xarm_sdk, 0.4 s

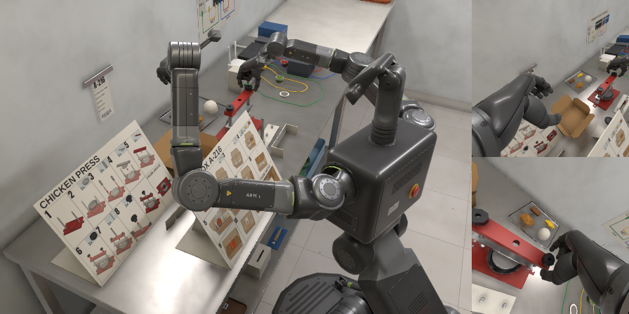R 684 -122 173, -1 1 -100, 92 38 0, 29, tips 15 17 124, 14 79 125, 6 43 74, -10 41 65, -21 39 59. L 483 305 442, 16 -37 -91, -99 0 -17, 50, tips 15 -14 124, 21 -79 126, 4 -79 125, -12 -80 122, -28 -81 109. Base. Camera -385 873 1031, 58 -50 -64, -66 -76 0
right.set_servo_cartesian([684.1, -121.9, 172.6, -179.8, -0.7, 112.4])
right.set_gripper_position(254)
right.move_thumb(15.1, 17.3, 124.1)
right.move_index(14.2, 78.6, 125.3)
right.move_middle(6.3, 43.4, 73.9)
right.move_ring(-9.8, 40.7, 65.5)
right.move_little(-21.3, 38.7, 59.2)
left.set_servo_cartesian([482.9, 305.1, 441.6, -169.4, -21.5, -93.9])
left.set_gripper_position(447)
left.move_thumb(15.4, -14.0, 124.1)
left.move_index(20.7, -79.4, 125.6)
left.move_middle(4.2, -79.5, 125.1)
left.move_ring(-12.5, -80.1, 122.1)
left.move_little(-28.1, -81.3, 109.1)
base.move(0.0, 0.0, 0.0)

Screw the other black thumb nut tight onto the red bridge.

right.set_servo_cartesian([683.8, -120.8, 173.6, -180.0, -0.5, 112.4])
right.set_gripper_position(216)
right.move_thumb(15.1, 20.7, 124.1)
right.move_index(15.1, 73.4, 125.3)
right.move_middle(6.3, 43.5, 73.7)
right.move_ring(-9.8, 40.7, 65.6)
right.move_little(-20.6, 38.8, 58.8)
left.set_servo_cartesian([482.3, 306.2, 441.6, -169.4, -21.6, -93.9])
left.set_gripper_position(445)
left.move_thumb(15.4, -14.2, 124.1)
left.move_index(20.7, -79.5, 125.3)
left.move_middle(4.2, -79.8, 124.9)
left.move_ring(-12.4, -80.3, 122.1)
left.move_little(-28.0, -81.5, 109.0)
